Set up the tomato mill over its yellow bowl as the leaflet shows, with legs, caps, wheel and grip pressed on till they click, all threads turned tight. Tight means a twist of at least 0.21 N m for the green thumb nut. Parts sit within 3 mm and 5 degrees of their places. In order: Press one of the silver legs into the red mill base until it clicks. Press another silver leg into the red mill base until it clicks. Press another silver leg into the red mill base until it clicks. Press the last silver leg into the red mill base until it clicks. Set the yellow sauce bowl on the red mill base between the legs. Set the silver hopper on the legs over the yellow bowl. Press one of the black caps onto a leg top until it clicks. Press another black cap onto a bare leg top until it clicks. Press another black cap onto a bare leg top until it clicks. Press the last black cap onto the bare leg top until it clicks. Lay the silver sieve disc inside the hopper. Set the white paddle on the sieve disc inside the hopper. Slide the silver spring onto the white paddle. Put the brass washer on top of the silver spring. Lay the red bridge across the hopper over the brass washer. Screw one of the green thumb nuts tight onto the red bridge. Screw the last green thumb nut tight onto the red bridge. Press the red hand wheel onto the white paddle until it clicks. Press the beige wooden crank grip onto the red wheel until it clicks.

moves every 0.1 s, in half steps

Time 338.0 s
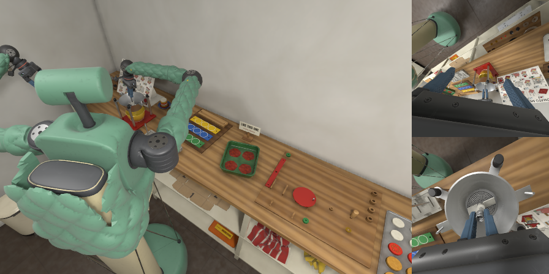C544 R359720578488599489432500574018e477657522 L254671536542590505488500599110e198666419

R501516496
R501520496
R501524496
R501524496
R501516496
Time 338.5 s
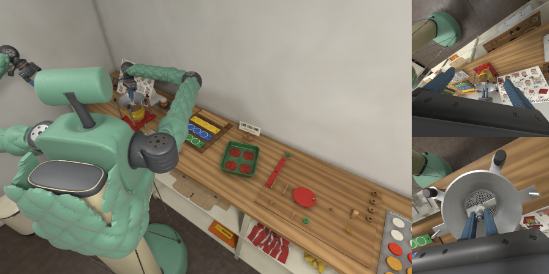C544 R359725578488599489432500573018e476660522 L254671536542590505488500599110e198666419

R501506496
R503506495
R503506495
R503508497
R500510498
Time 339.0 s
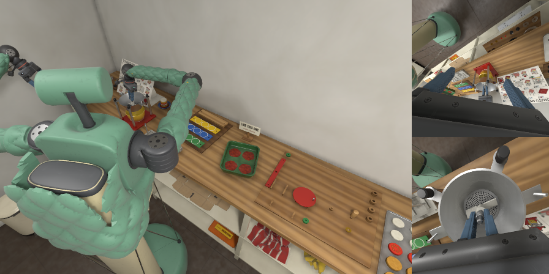C544 R359727578488599489432500573018e477661522 L254671535542590505488500599110e198666419

R500510498
R502508498
R503508497
R503506497
R503502497
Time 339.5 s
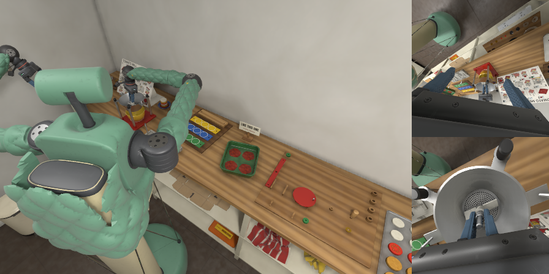C544 R359731578488599489432500573018e476663522 L254671536542590505488500599110e198666419

hold
hold
hold
R500496498500500500525
hold
